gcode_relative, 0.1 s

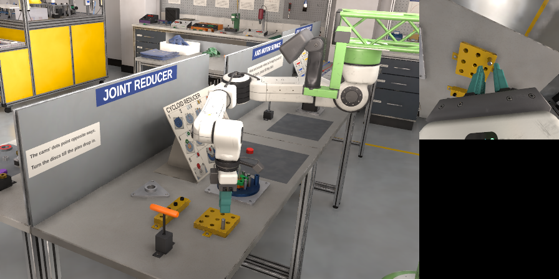R 631 372 944, 0 -1 -100, -38 93 -1, 22. Base. Camera 363 1418 1570, 27 -89 -36, -95 -31 4

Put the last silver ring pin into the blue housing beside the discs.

G91 G1 X0.0 Y-0.2 Z-10.5
